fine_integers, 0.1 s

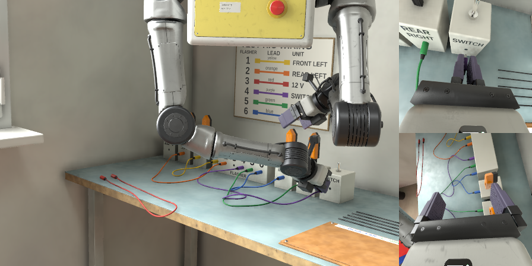R 239 -118 227, 41 68 -61, 80 -59 -12, 94. L 156 -206 59, 68 -48 -55, -58 -82 0, 11. Base. Camera -1378 -122 456, 97 18 -17, 18 -98 2
23904,-11844,22653,-22137,-10408,-10066,9400,15602,-20623,5866,24196,-7722,13002,1062,0,0,0

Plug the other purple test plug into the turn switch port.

23929,-11876,22664,-22138,-10412,-10068,9400,16319,-21202,5766,24197,-7718,13008,0,9,4,1
